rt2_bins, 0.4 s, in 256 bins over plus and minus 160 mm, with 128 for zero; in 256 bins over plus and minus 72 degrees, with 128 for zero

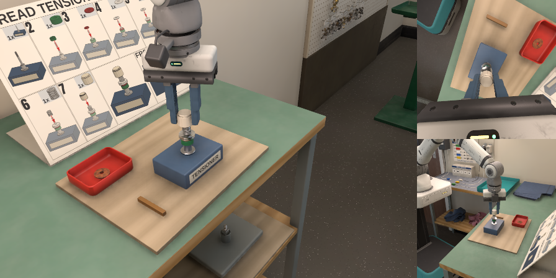R 701 0 119, 0 0 -100, 76 65 0, 26. Camera 235 309 457, 65 -50 -57, -63 -78 -4

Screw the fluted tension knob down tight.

0 128 128 128 127 128 43 208
